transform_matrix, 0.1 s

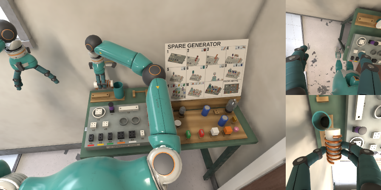R 595 -41 981, 1 0 -100, -100 9 -1, 36, tips 0 -26 144, 12 27 146, -12 27 146. L 507 216 1110, 0 0 -100, 0 -100 0, 126, tips 0 75 145, 12 -74 147, -12 -74 147. Base. Camera -87 -134 1621, 65 -11 -75, -18 -98 -1
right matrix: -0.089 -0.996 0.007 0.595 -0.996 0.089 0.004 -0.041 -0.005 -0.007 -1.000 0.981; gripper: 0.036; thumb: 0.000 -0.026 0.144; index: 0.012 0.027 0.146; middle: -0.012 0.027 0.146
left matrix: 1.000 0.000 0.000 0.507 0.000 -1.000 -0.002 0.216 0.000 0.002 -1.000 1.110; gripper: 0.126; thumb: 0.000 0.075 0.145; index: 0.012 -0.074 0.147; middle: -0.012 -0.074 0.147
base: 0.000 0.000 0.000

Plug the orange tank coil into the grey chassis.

right matrix: -0.089 -0.996 0.001 0.554 -0.996 0.089 0.005 -0.082 -0.005 0.000 -1.000 0.985; gripper: 0.021; thumb: 0.000 0.006 0.130; index: 0.012 -0.001 0.136; middle: -0.012 0.000 0.137
left matrix: 1.000 0.000 0.000 0.507 0.000 -1.000 -0.001 0.216 0.000 0.001 -1.000 1.110
